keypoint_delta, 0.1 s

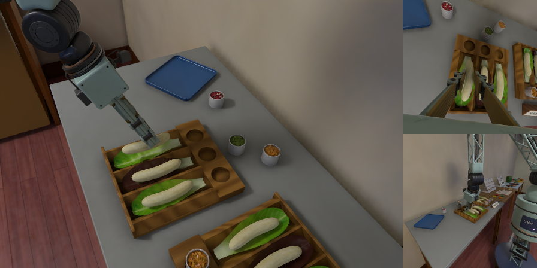R -118 598 556, 46 89 -1, 44 -24 -86, 28. Base. Camera 689, 3 73 69, 100 -4 0

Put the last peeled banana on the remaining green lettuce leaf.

R499518500501499497498501505 B500500500
